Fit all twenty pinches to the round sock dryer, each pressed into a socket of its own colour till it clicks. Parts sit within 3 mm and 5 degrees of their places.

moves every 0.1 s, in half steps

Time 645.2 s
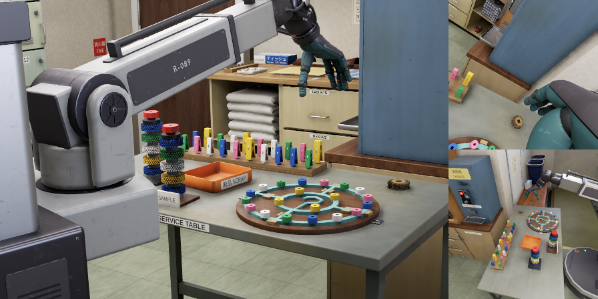C514 R554568674500600500577500563093t515490622i521603619m504605623r487605619l472601598e519523635

R503500499
Rm500499500
Ri498500500m500485501r500493502l500498501
Ri496500500m500461494r500464501l501481507
Ri495500500m501442477r501441485l504457503
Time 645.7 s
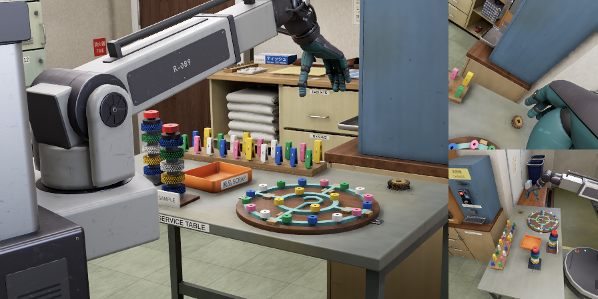C514 R554568674500600500577500563087t515490622i519603619m504580622r487585623l472592603e519523635

Rm502447465r503437465l509439482
Rm502468470r505459461l509450468
Ri499500500r503482470
Rm501497493r501497490l503491483
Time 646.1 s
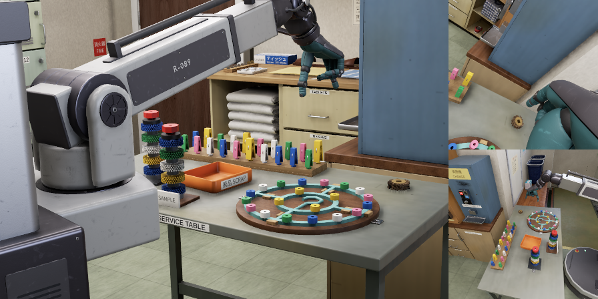C514 R554568674500600500577500563065t515490622i516603619m506537589r491532582l481534575e519523635

Rm500499497r500499497l502498494
R502502501r500499498
Rr500499496l501500498e500500500
Re500498500
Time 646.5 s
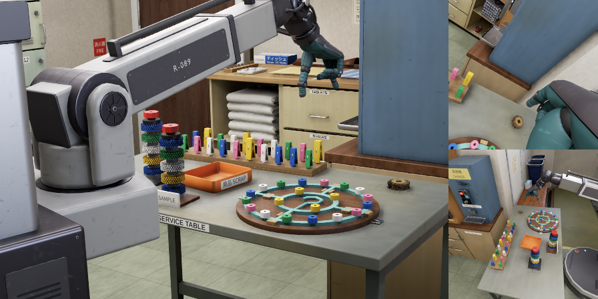C514 R554568674500600500577500563065t515490622i516603619m506537587r491531580l482533571e519523635

Rr500500498e499494497
Re499494497
R503500499r500500499e499494497
R501500498
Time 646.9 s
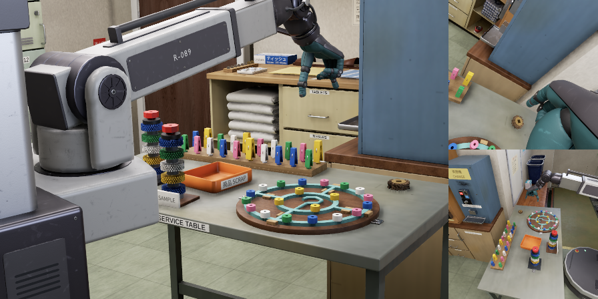C514 R554568674500600500577500563065t515490622i516603619m506537587r491531579l482533570e519522635

hold
hold
hold
hold
B500501500
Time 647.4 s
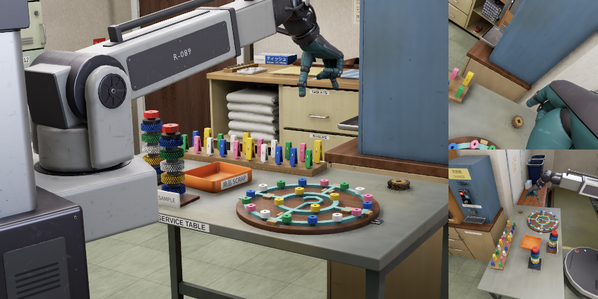C514 R554568674500600500577500563065t515490622i516603619m506537587r491531579l482533570e519522635

B499506500
B498515500
B498525500
R498500504 B497533500
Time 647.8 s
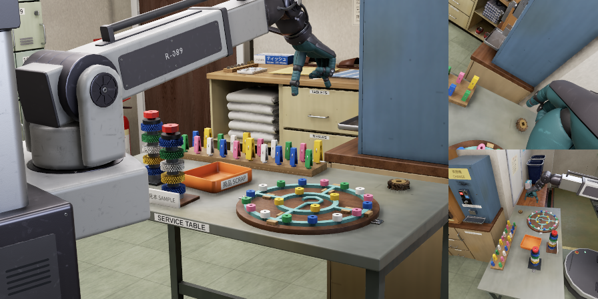C514 R549568679500600500577500563065t515490622i516603619m506537587r491531579l482533570e515521639

B496540500
B495547500
B495552500
B494556500
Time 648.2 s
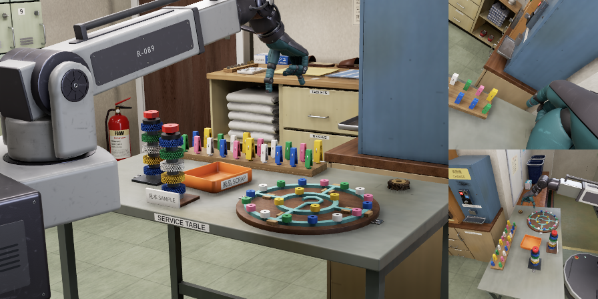C514 R534568694500600500577500563065t515490622i516603619m506537587r491531579l482533570e501521653

B494557500
B494557500
B495556500
B495553500
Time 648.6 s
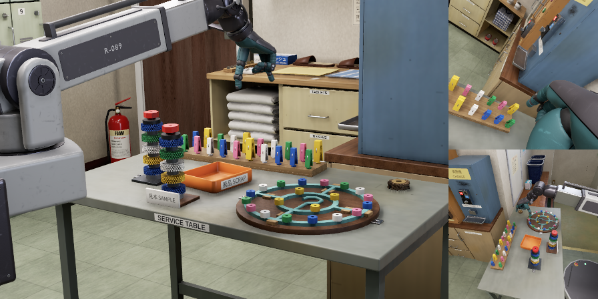C514 R516568712500600500577500563065t515490622i516603619m506537587r491531579l482533570e483521671

B495549500
B495543500
B496536500
B497527500
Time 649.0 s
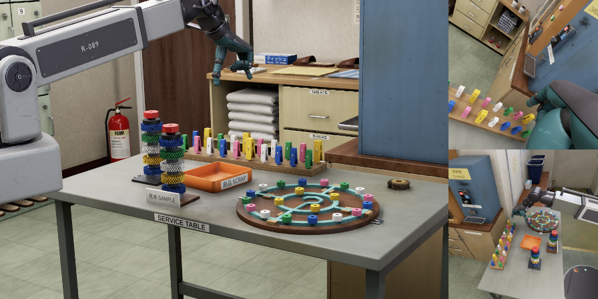C514 R503568725500600500577500563065t515490622i516603619m506537587r491531579l482533570e469521684

B499518500
B500509500
hold
hold
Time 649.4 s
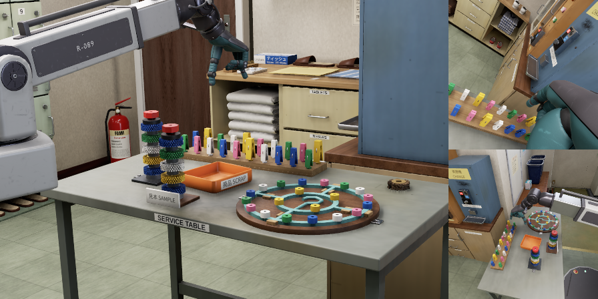C514 R502568727500600500577500563065t515490622i516603619m506537587r491531579l482533570e466521688

hold
hold
R512502498500498500500t500503500i500498501
R526506496500496500500t500506500i500495502
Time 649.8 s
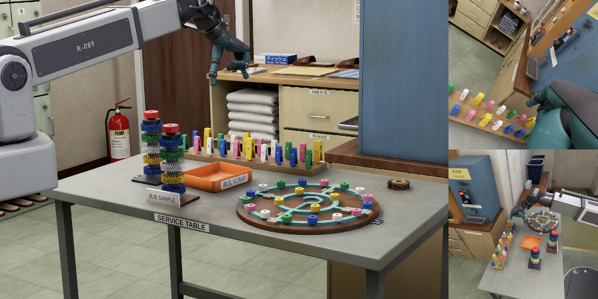C514 R503568727500600500577500564063t515491622i516602619m506537587r491531579l482533570e467522688

R544512494500494500500t500509500i499492502
R562520491500492500500t500510500i499490503
R578528489500488500500t500511500i499490502
R588534487500486500500t500512500i500492502
